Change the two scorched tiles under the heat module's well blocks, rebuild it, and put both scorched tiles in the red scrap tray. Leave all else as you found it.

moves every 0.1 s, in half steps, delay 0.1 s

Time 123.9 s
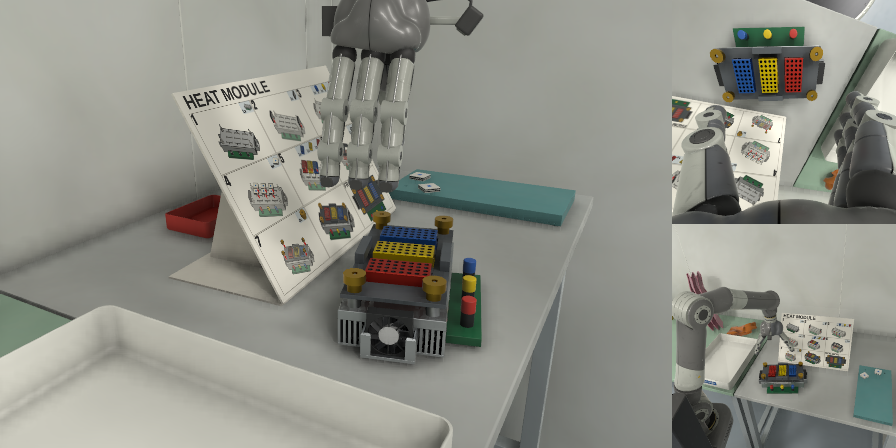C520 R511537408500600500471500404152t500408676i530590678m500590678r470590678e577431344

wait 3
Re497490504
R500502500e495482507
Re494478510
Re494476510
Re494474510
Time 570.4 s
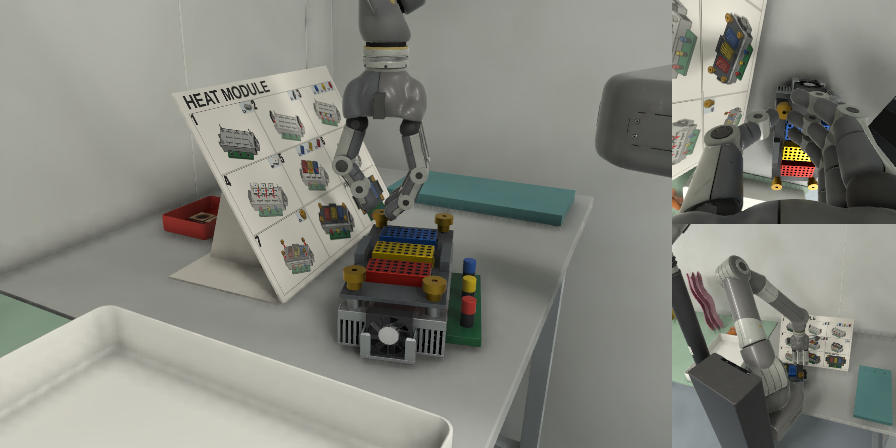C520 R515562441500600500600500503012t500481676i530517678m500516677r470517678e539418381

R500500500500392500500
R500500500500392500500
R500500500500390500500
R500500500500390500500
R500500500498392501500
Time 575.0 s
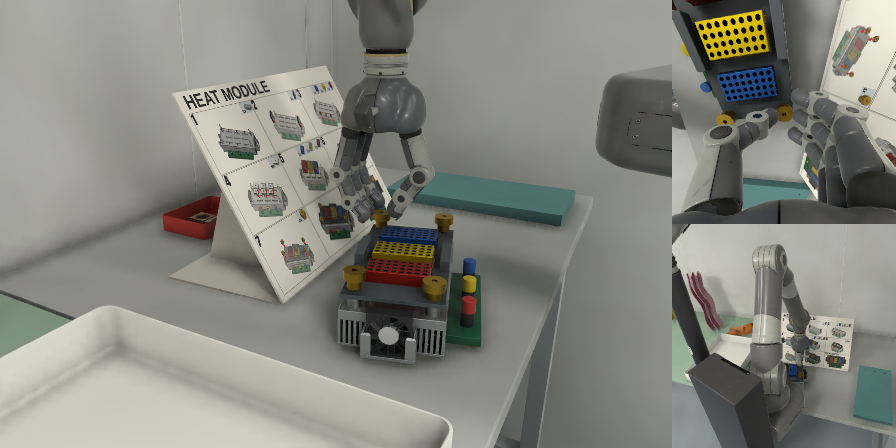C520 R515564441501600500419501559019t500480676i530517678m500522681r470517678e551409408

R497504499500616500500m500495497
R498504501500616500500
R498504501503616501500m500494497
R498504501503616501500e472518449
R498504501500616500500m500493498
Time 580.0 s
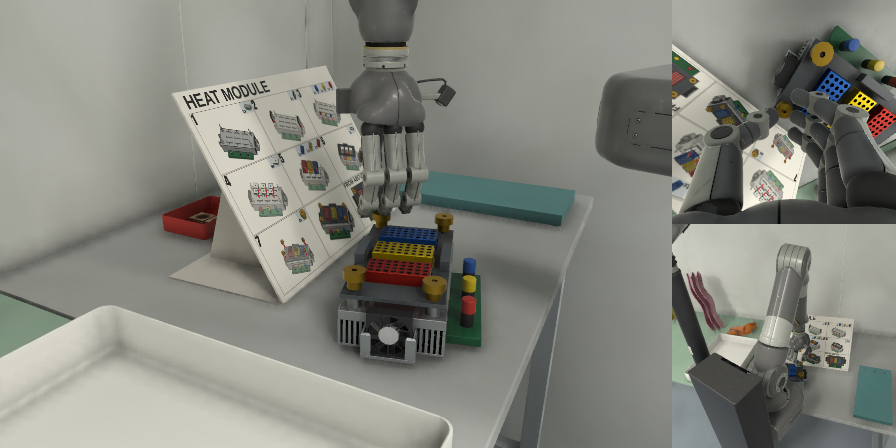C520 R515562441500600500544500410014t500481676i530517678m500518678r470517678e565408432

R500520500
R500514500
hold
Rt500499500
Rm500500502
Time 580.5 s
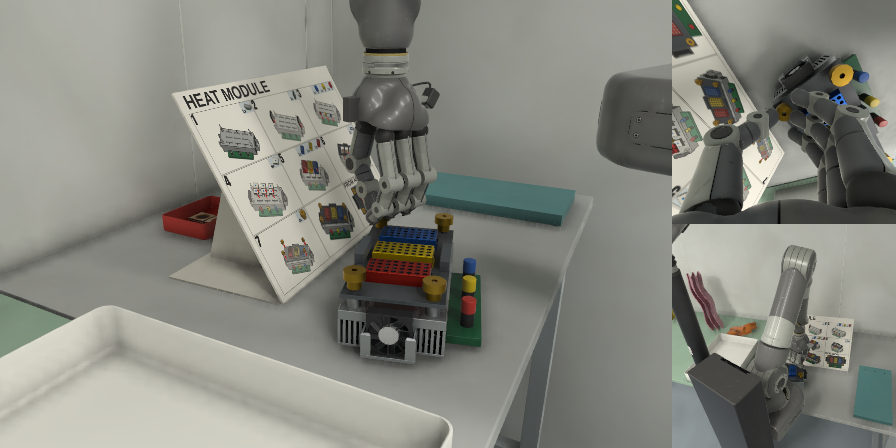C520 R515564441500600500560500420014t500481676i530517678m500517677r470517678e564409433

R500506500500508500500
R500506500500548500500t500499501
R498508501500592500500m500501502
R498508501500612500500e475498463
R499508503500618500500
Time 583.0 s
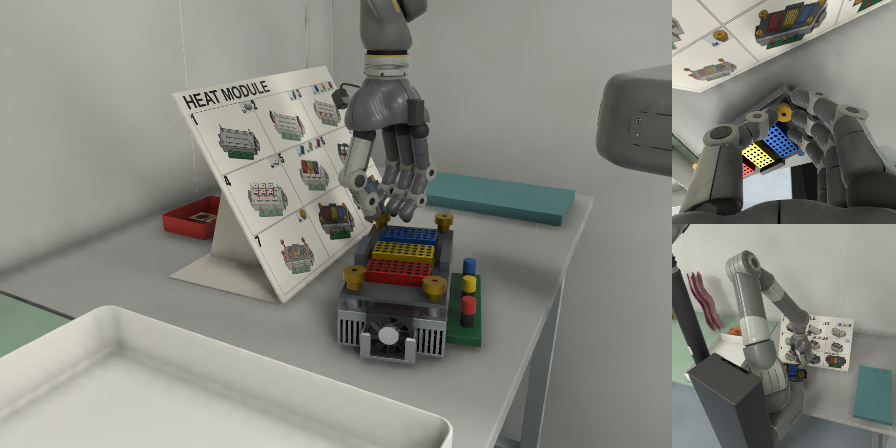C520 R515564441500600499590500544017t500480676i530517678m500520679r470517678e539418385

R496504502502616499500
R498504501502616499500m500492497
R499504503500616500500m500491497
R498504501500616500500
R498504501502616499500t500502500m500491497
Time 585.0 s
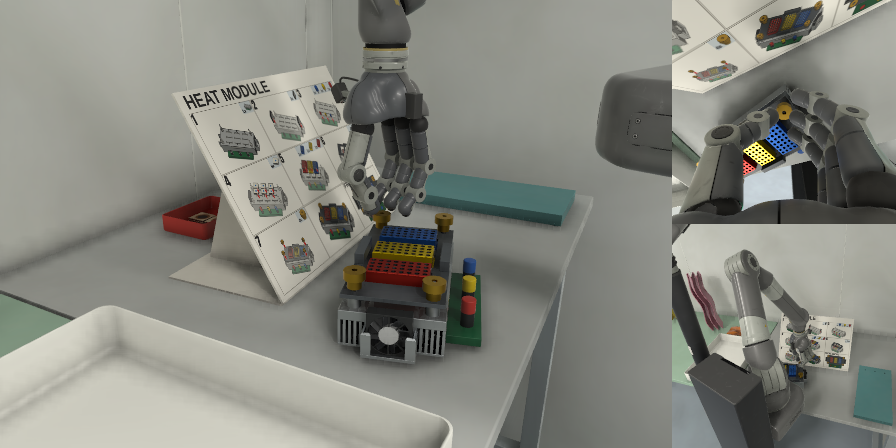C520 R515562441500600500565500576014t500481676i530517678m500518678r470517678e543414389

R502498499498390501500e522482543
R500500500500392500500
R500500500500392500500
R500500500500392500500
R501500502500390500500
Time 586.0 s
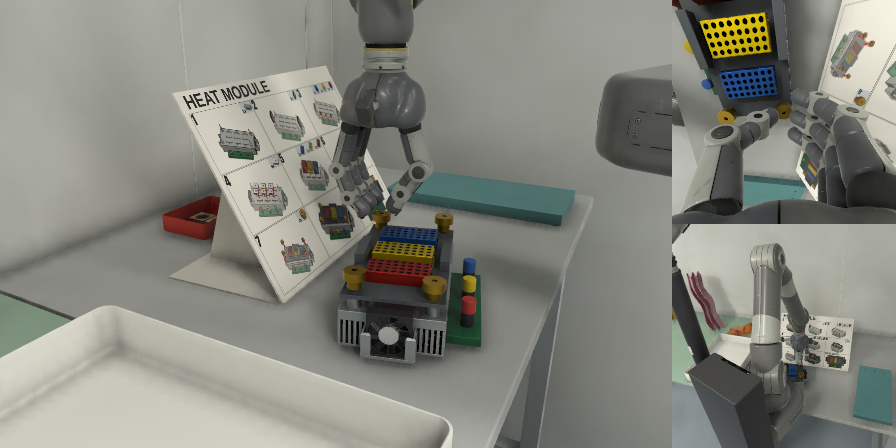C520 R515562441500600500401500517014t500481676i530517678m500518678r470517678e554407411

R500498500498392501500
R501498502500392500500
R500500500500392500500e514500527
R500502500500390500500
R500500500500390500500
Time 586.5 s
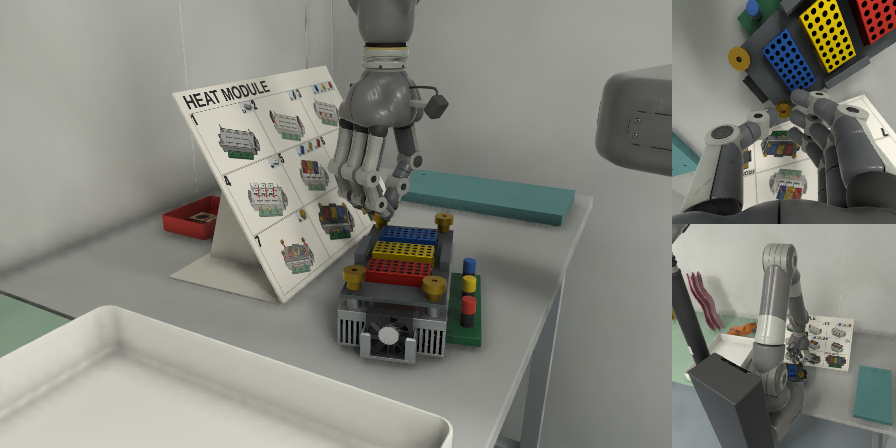C520 R515562441500600500436500423014t500481676i530517678m500518678r470517678e559407420

R503500501500392500500
R502500499500392500500
R500500500500392500500
R500500500500392500500
R500502500500398500500e514506527
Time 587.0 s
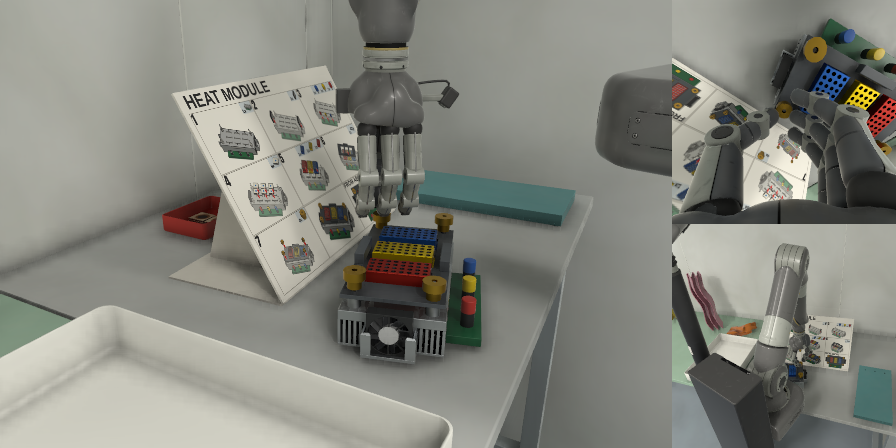C520 R515562441500600500535500406014t500481676i530517678m500518678r470517678e564408430

R500510500500438500500
R500518500500480500500
R500514500
R500508500
Rt500499500
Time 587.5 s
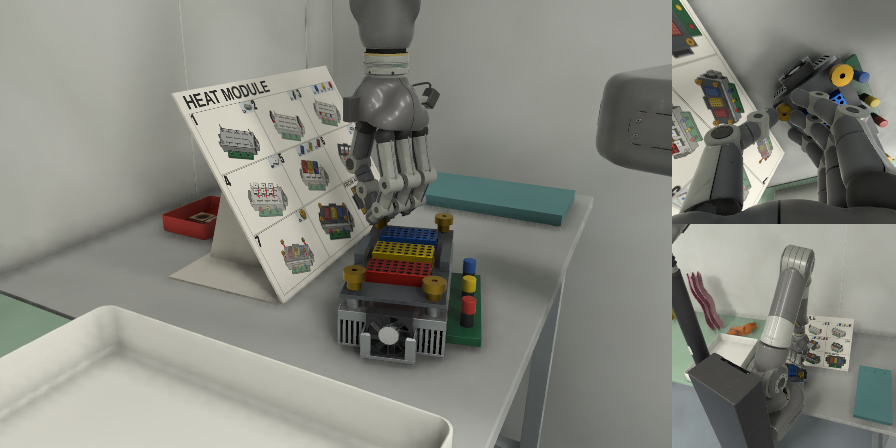C520 R515564441500600500560500420013t500481676i530517678m500517677r470517678e564409432

hold
R500508500500508500500m500501502
R500508500500550500500
R498508501500592500500
R498508501500612500500
R498506501500616500500
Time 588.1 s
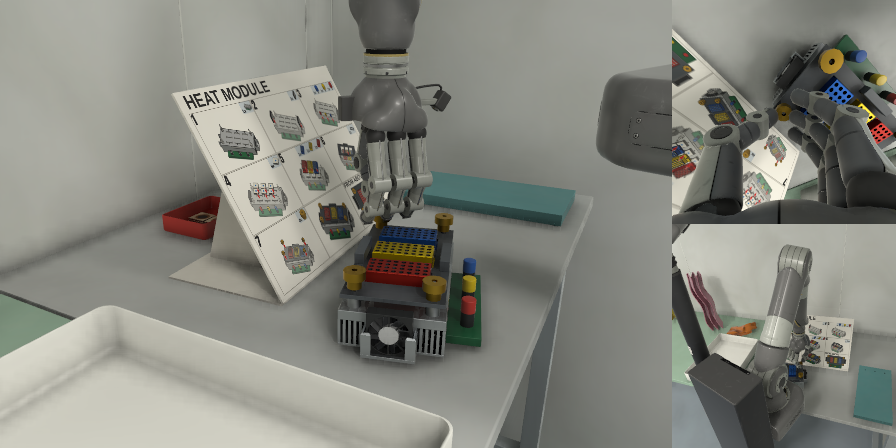C520 R515564441500600500518500402014t500480676i530517678m500517677r470517678e561409428

R501506502500616500500e475500463
R501506502500616500500m500501501
R502506499500616500500m500500501
R502506499500616500500
R502506499500616500500t500501500m500498500
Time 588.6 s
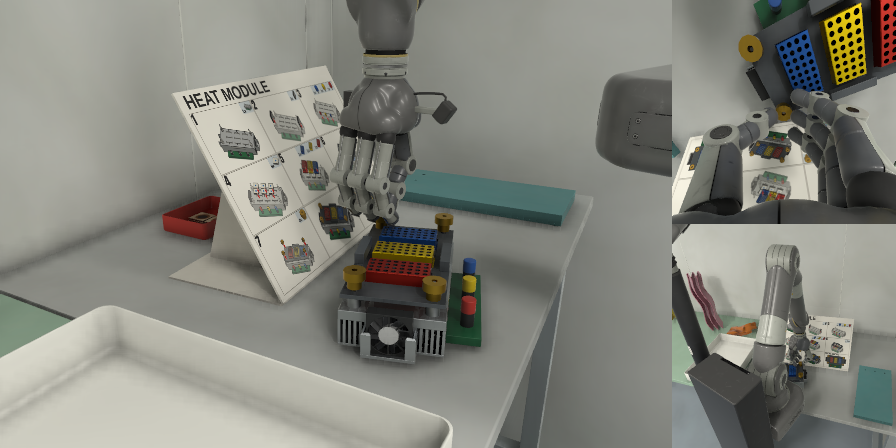C520 R515564442500600500422500438017t500480676i530517678m500520679r470517678e556408419

R501504497499616498500
R499504498499616498500m500497499
R499506498500616500500e474508457
R499504498500616500500m500496498
R499504498500616500500
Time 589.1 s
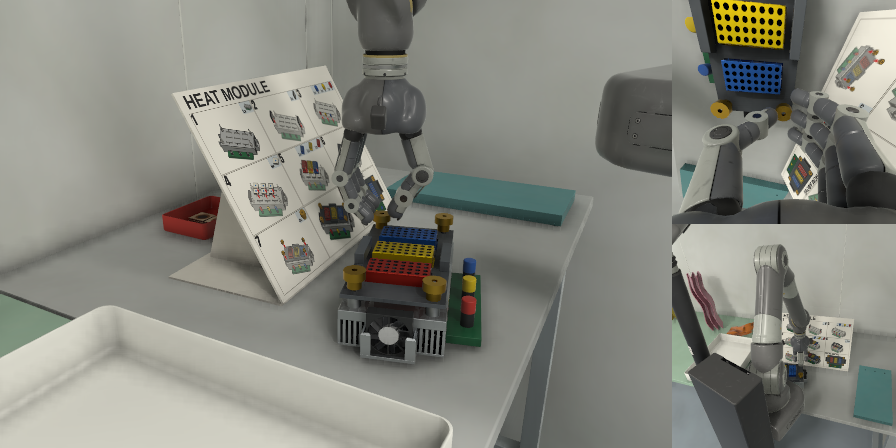C520 R515564442500600500409500540017t500479676i530517678m500520679r470517678e551409408

R499504498500616500500t500502499
R498504496501616502500m500495498
R496504497503616501500
R497504499500616500500t500502500
R496504500500616500500m500494498e470520450
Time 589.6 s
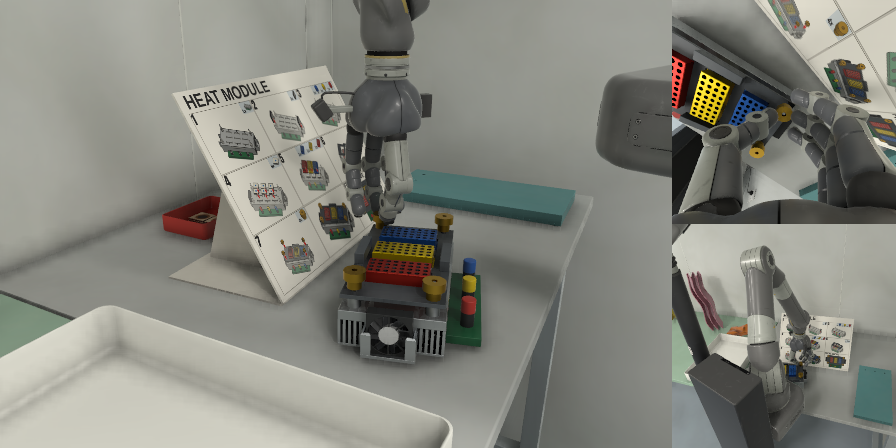C520 R516565441500600500493500600017t500480675i530517678m500520679r470517678e545412398

R496502500500616500500m500493498
R496504500502616499500
R496504502502616499500
R496502502503616501500m500492498
R498504501501616502500t500503500
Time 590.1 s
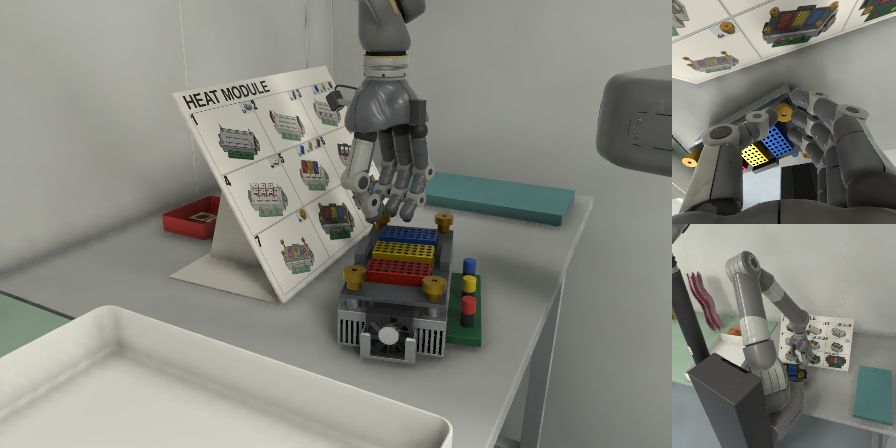C520 R515565441501600499585500553017t500480676i530517678m500520679r470517678e538419383

R498504501500616500500
R496504502500616500500m500491497e469548439
R496504502502616499500
R498504501502616499500
R499504503500616500500m500490497
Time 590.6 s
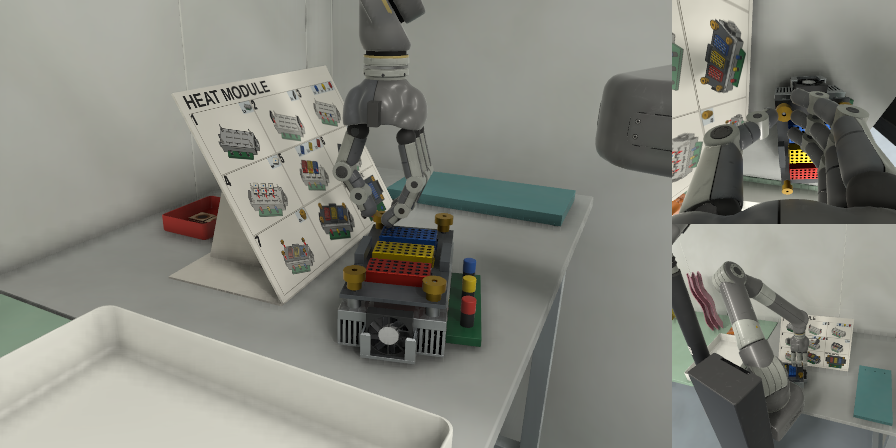C520 R515564441500600500586500450016t500480676i530517678m500519679r470517678e531431368

R499504503500608500500
R498500501500568500500
R500496500500522500500t500503499m500489496
R501490502500482500500
R499486503500454500500
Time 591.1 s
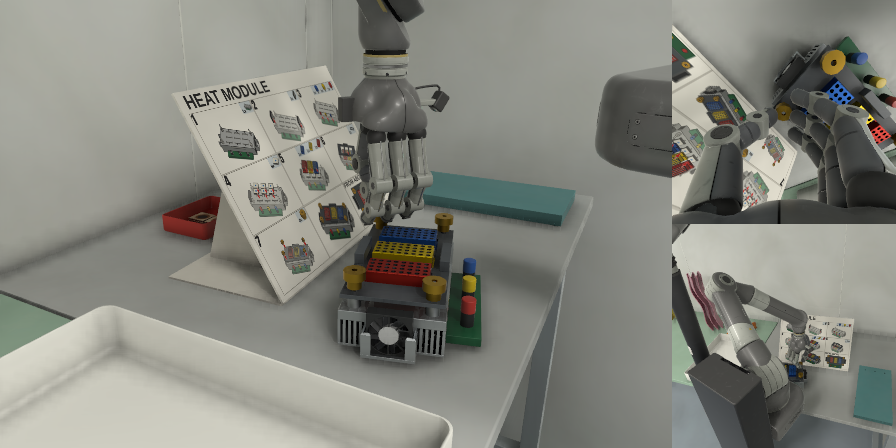C520 R515564441500600500543500410013t500480676i530517678m500516678r470517678e529436363

R498492501500424500500m500496498
R499496503500398500500t500499500m500501500
R500498500500386500500m500506502
R500498500501384502500t500498500m500507503
R500500500501384502500
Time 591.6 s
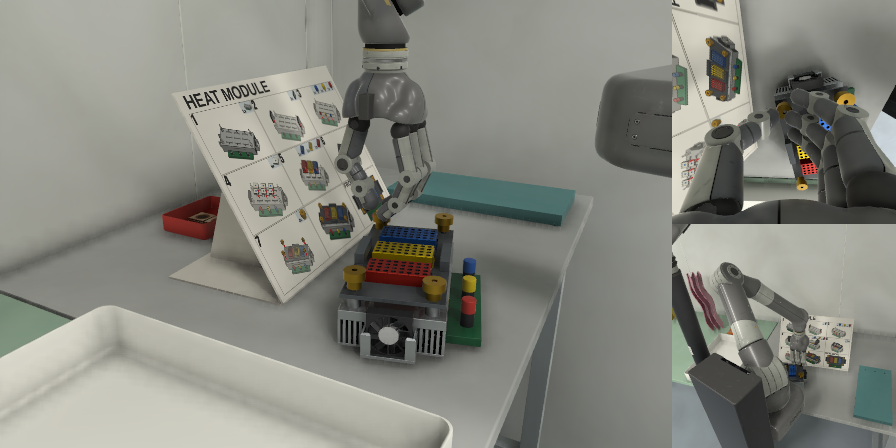C520 R515562441500600500597500475009t500481676i530517678m500513676r470517678e536423375

R500500500500386500500
R500498500499386498500
R500498500500384500500m500501500
R500500500500384500500
R500500500500386500500
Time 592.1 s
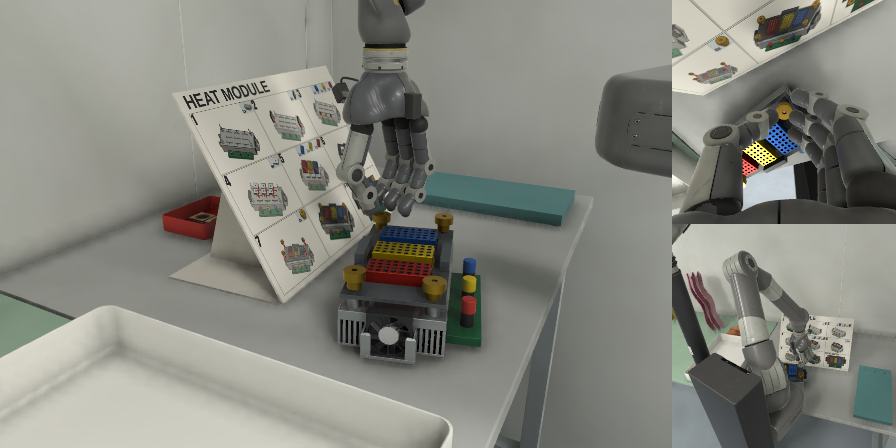C520 R515562441500600500566500575014t500480676i530517678m500517678r470517678e543414390

R500500500498386501500
R500500500498386501500
R500498500500384500500e520486539
R500498500500384500500
R502500499500386500500
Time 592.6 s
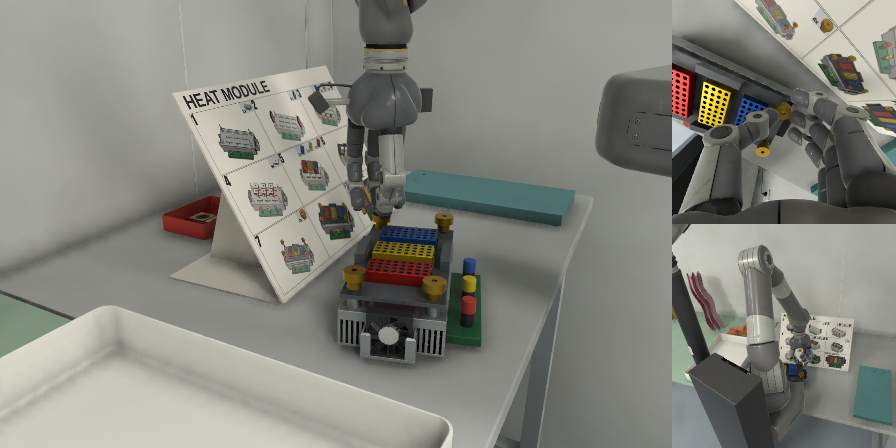C520 R515562441500600500461500592014t500480675i530517678m500518678r470517678e549409402

R501500502500386500500
R500500500500386500500
R500500500499386498500
R500500500499386498500
R500500500500386500500
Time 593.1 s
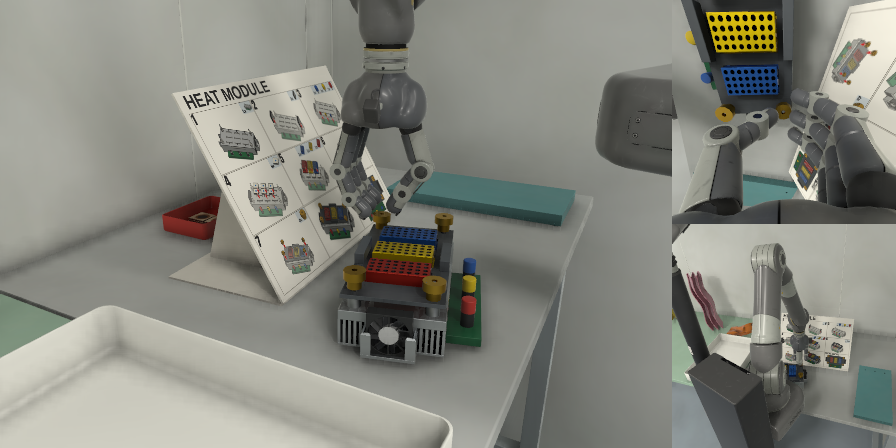C520 R515562441500600500400500507014t500480675i530517678m500518678r470517678e555407413

R500500500500384500500e518498531
R500500500500384500500
R500500500498386501500
R503500501498386501500
R503500501500386500500e516502528
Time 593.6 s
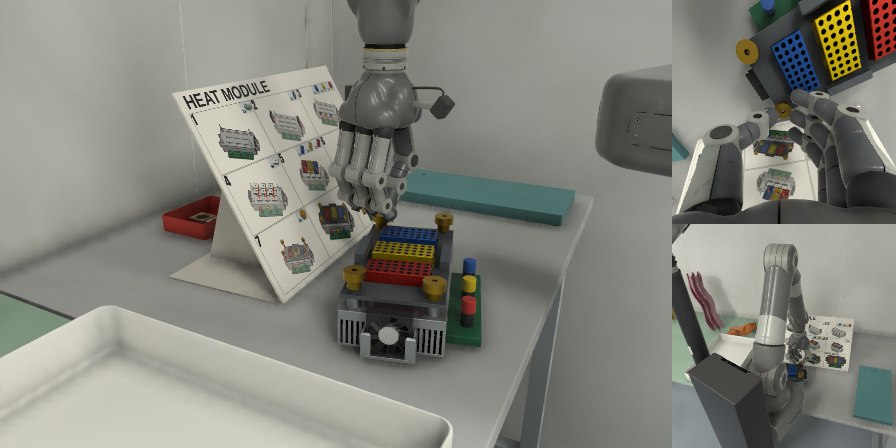C520 R515562441500600500449500414014t500480675i530517678m500518678r470517678e560407423

R500502500500394500500
R499510498500434500500
R500518500500478500500
R500514500
hold
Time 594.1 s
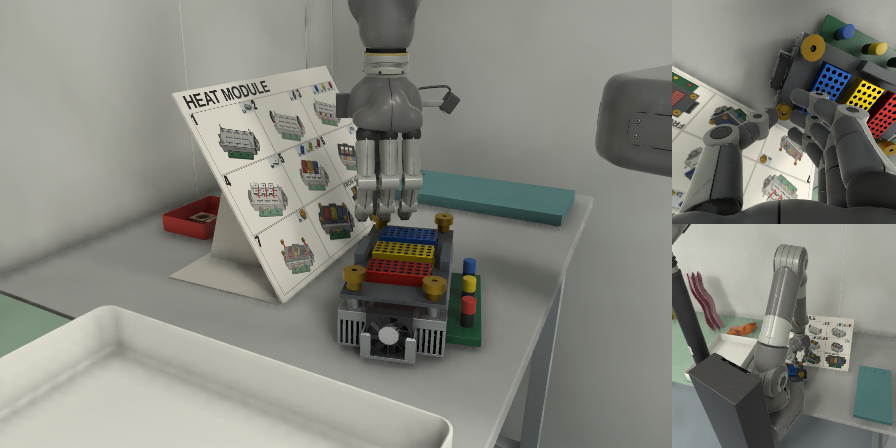C520 R515564441500600500510500401014t500480675i530517678m500517677r470517678e561408427

hold
R501508502500548500500t500500501m500501502
R501508502500596500500
R500508500500612500500
R500508500500612500500
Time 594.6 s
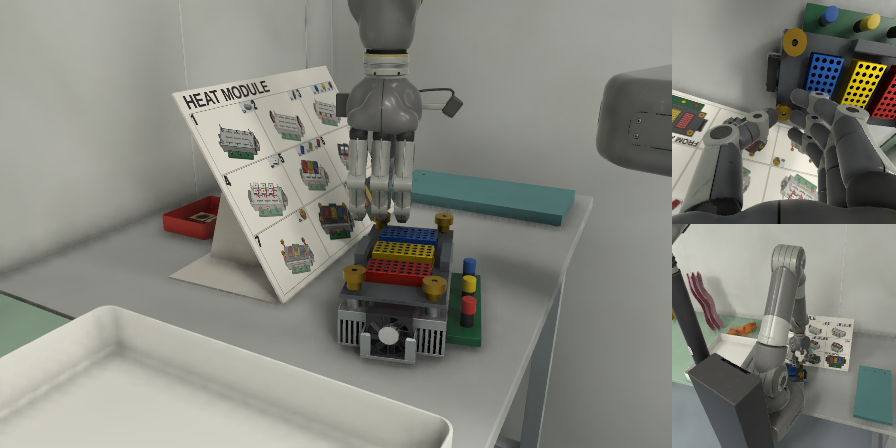C520 R515564441499600500466500406014t500480676i530517678m500517677r470517678e559408423

R501508502499612498500m500502502
R500508500499612498500e471506461
R500508500502612499500e470506459
R502508499502614499500t500501500e472506463
R501508497500614500500m500501501e476508465
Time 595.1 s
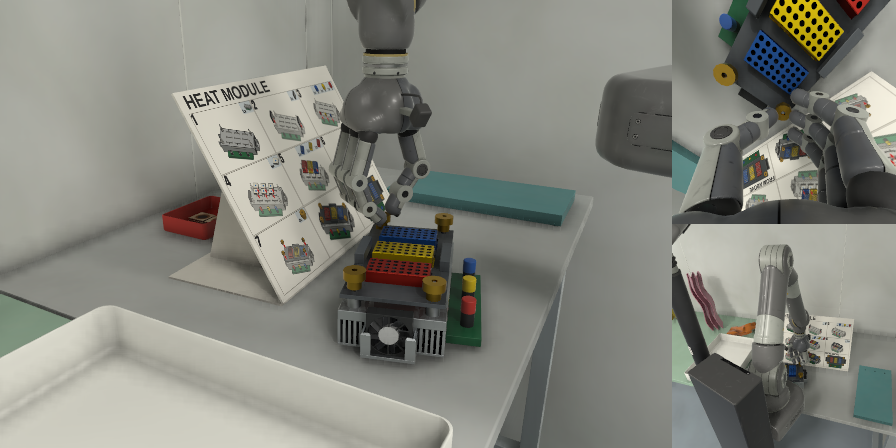C520 R515564442500600500402500483015t500480676i530517678m500518679r470517678e553408413

R501508497500612500500e476510465
R498506496500612500500e475510463
R497506499500612500500m500499499
R497504499500612500500m500497499
R497504499500612500500m500497498
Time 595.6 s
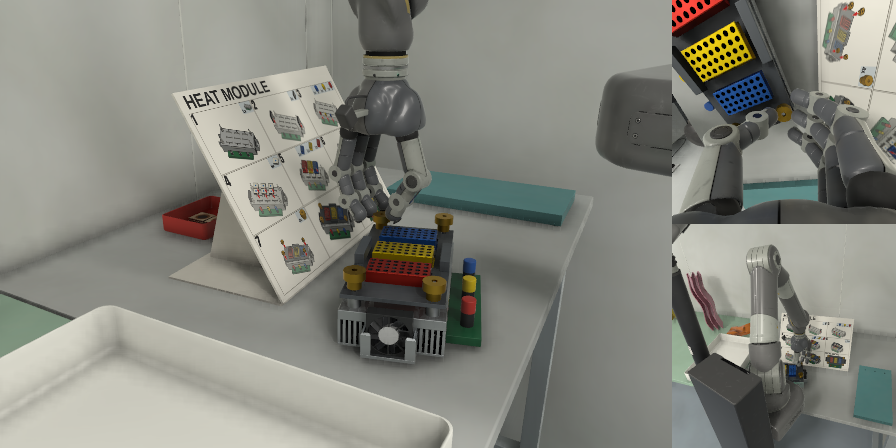C520 R515565441501600500436500577019t500479676i530517678m500521680r470517678e547410403

R497504499501612502500t500502499m500495498
R496504500501614502500e475518450
R498502501500614500500t500503499m500494498
R498500501502612499500m500494498
R498502501502612499500t500504499m500493497
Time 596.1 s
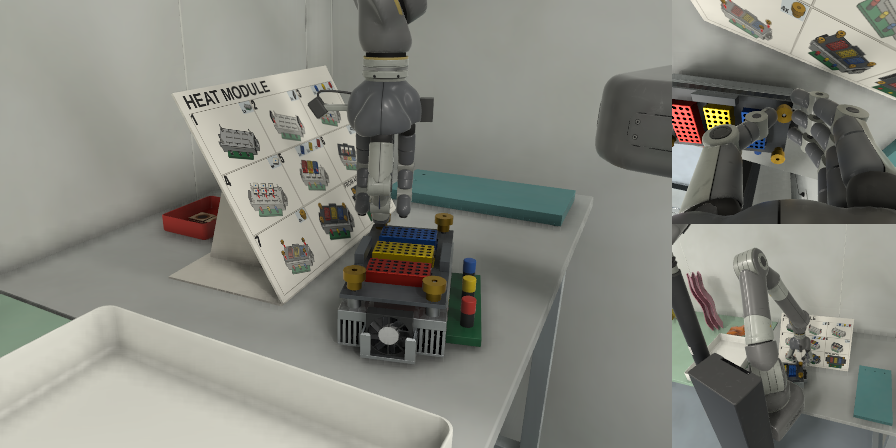C520 R515565441500600499535501594020t500478676i530517678m500521679r470517678e541415391

R498502501501614502500m500492497
R498502501501614502500m500492497
R500502500500614500500m500492498
R498502501502612499500t500505498m500491498
R498502501502612499500t500506498
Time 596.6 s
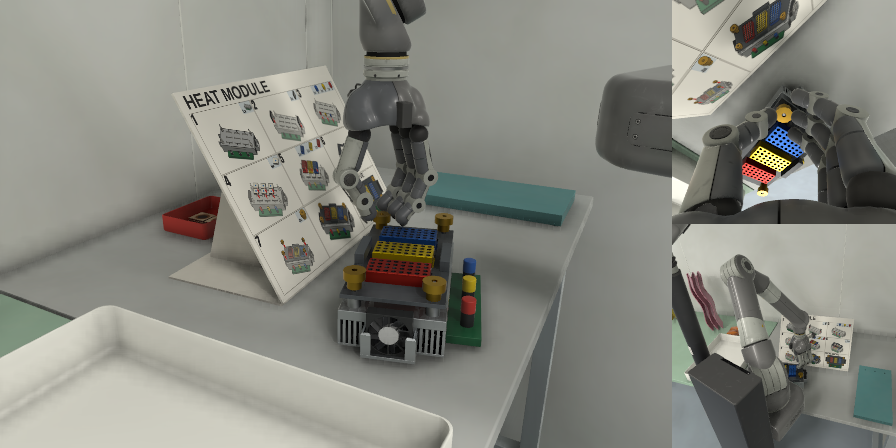C520 R515565442500600500599500516018t500478676i530517678m500520678r470519679e535423378

R496504493500614500500
R492506484499606503500m500494498r500490497
R485500479499568503500m500501500r500487496e488530459
R488496486499528503500m500503501e497512477
R492494493t500501500m500502501r500499500
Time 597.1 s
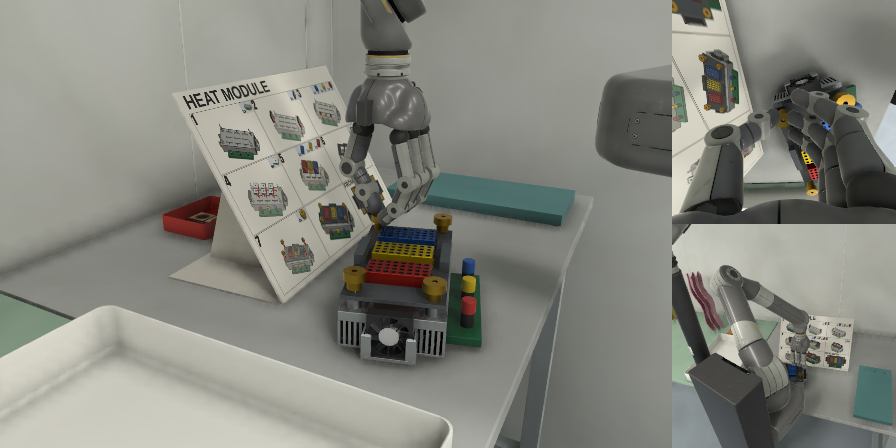C520 R516564442501600501580500441009t500483675i530517678m500515677r470516677e531431367

R495490498r500502501
R498492501t500498501m500502501r500503501
R501496502t500497501
hold
hold
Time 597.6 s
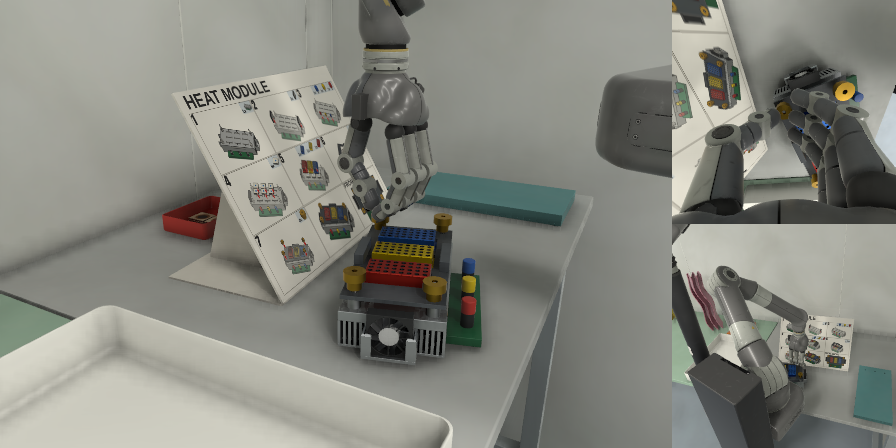C520 R515562441500600500579500439012t500482675i530517678m500517678r470517678e532430367

R498484496500490500500
R497470490500474500500
R495478478500446500500
R493492463500420500500
R488500459500406500500
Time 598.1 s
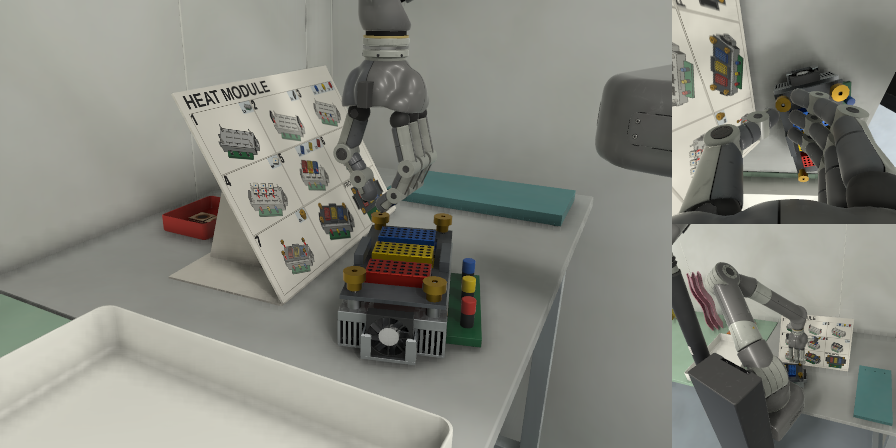C520 R514558438500600500594500466013t500481676i530517678m500517678r470517678e538422368

R488500459500402500500
R491500460500402500500
R490498458500402500500
R490498458500402500500
R490500458500402500500
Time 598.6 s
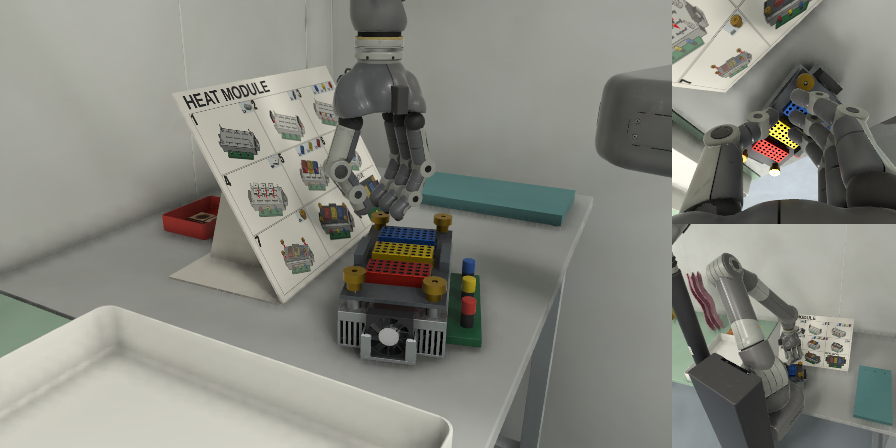C520 R511558426500600500583500556013t500481676i530517678m500517678r470517678e547413373

R490500458500402500500
R490500458500402500500
R491500460500402500500
R490500458500402500500
R490498458498402501500
